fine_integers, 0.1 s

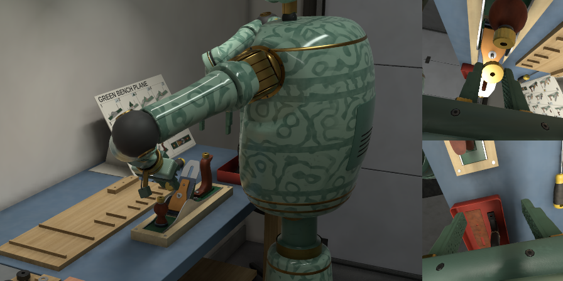R 374 -177 1073, 1 1 -100, 100 1 1, 80. L 346 150 1006, 0 -71 -70, 100 0 0, 29. Base. Camera -453 1501 1616, 43 -85 -30, -89 -45 0
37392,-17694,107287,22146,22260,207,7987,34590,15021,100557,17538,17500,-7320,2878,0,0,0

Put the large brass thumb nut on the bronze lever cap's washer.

37415,-17748,107321,22143,22249,218,7987,34599,14596,100080,17535,17487,-7313,47,2,-1,1
